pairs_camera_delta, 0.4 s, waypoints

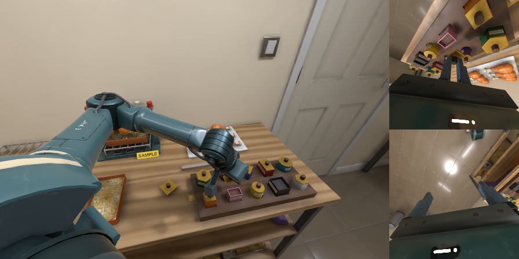R 499 197 56, 0 82 57, -83 -32 47, 110. L 117 148 500, 32 54 78, -71 -40 58, 13. Base. Head 34 34. Camera 525, 0 -82 -57

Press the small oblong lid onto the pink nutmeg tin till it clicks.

R: position x=+0 y=+0 z=+0 | L: position x=+14 y=+12 z=-17 rotation rx=-0.5 ry=+3.3 rz=+2.3 grip=-13 | base forward=+0 left=+0 turn_left=+0.0
